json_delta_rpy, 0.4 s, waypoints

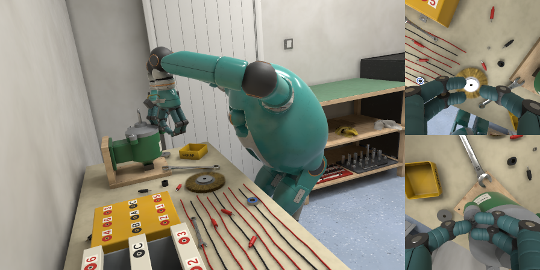R 491 0 987, 9 -1 -100, 71 70 6, 1, tips 0 -10 130, 12 11 131, -12 5 129. L 488 277 1018, 0 0 -100, 42 -91 0, 17, tips 0 18 130, 12 -17 131, -12 -16 131. Base. Camera 631 1170 1282, -25 -92 -29, -95 29 -12

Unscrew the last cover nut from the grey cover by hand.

{"right": {"position": {"x": 1.8, "y": 4.9, "z": -0.9}, "rotation": {"roll": -4.1, "pitch": 2.6, "yaw": 52.4}, "grip": 0.00, "thumb": {"thumb_x": 0.0, "thumb_y": 7.1, "thumb_z": -5.0}, "index": {"index_x": 0.0, "index_y": -7.4, "index_z": -3.4}, "middle": {"middle_x": 0.0, "middle_y": -2.7, "middle_z": -1.3}}, "left": {"position": {"x": 0.1, "y": 0.4, "z": -0.2}, "grip": 0.13, "thumb": {"thumb_x": 0.0, "thumb_y": -0.1, "thumb_z": 0.0}, "index": {"index_x": 0.0, "index_y": -0.6, "index_z": -0.1}, "middle": {"middle_x": 0.0, "middle_y": -0.3, "middle_z": 0.1}}}
